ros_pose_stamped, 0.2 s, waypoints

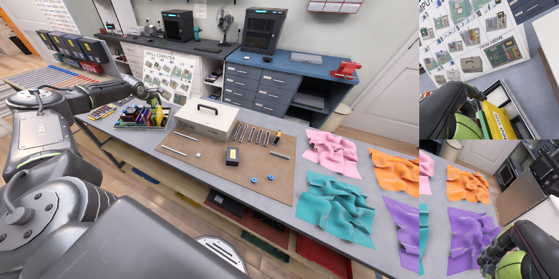R 348 -469 219, 0 0 -100, 82 -57 0, 0, tips 14 43 123, 24 50 125, 6 51 126, -10 41 60, -21 40 55. L 528 603 97, 0 0 -100, -90 -43 0, 67, tips 15 9 124, 15 -102 125, 6 -45 63, -11 -43 56, -22 -42 51. Base. Head 28 48. Camera 91 38 571, 59 31 -74, 47 -88 0
right_pose: {position: {x: 0.3484, y: -0.4688, z: 0.2191}, orientation: {x: -0.885, y: -0.465, z: 0.000, w: 0.000}}
right_gripper: {position: 0.0000}
right_thumb: {thumb_x: 0.0145, thumb_y: 0.0430, thumb_z: 0.1234}
right_index: {index_x: 0.0242, index_y: 0.0498, index_z: 0.1254}
right_middle: {middle_x: 0.0055, middle_y: 0.0511, middle_z: 0.1256}
right_ring: {ring_x: -0.0099, ring_y: 0.0413, ring_z: 0.0603}
right_little: {little_x: -0.0211, little_y: 0.0404, little_z: 0.0546}
left_pose: {position: {x: 0.5282, y: 0.6025, z: 0.0969}, orientation: {x: -0.846, y: 0.533, z: -0.001, w: 0.002}}
left_gripper: {position: 0.0673}
left_thumb: {thumb_x: 0.0152, thumb_y: 0.0090, thumb_z: 0.1238}
left_index: {index_x: 0.0146, index_y: -0.1016, index_z: 0.1245}
left_middle: {middle_x: 0.0060, middle_y: -0.0450, middle_z: 0.0628}
left_ring: {ring_x: -0.0105, ring_y: -0.0434, ring_z: 0.0556}
left_little: {little_x: -0.0221, little_y: -0.0417, little_z: 0.0509}
base: {forward: 0.0000, left: 0.0000, turn_left: 0.000}
head: {pan: 0.490, tilt: 0.837}

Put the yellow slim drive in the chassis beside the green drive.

right_pose: {position: {x: 0.3483, y: -0.4687, z: 0.2192}, orientation: {x: -0.885, y: -0.465, z: -0.001, w: 0.001}}
right_thumb: {thumb_x: 0.0163, thumb_y: 0.0457, thumb_z: 0.1225}
right_index: {index_x: 0.0240, index_y: 0.0491, index_z: 0.1253}
right_middle: {middle_x: 0.0055, middle_y: 0.0486, middle_z: 0.1245}
right_ring: {ring_x: -0.0100, ring_y: 0.0416, ring_z: 0.0601}
right_little: {little_x: -0.0210, little_y: 0.0408, little_z: 0.0541}
left_pose: {position: {x: 0.5279, y: 0.6034, z: 0.0906}, orientation: {x: -0.846, y: 0.533, z: -0.001, w: 0.002}}
left_gripper: {position: 0.0523}
left_thumb: {thumb_x: 0.0153, thumb_y: -0.0139, thumb_z: 0.1268}
left_index: {index_x: 0.0152, index_y: -0.0806, index_z: 0.1276}
left_middle: {middle_x: 0.0060, middle_y: -0.0450, middle_z: 0.0627}
left_ring: {ring_x: -0.0103, ring_y: -0.0429, ring_z: 0.0557}
left_little: {little_x: -0.0216, little_y: -0.0417, little_z: 0.0509}
base: {forward: 0.0000, left: 0.0001, turn_left: 0.000}
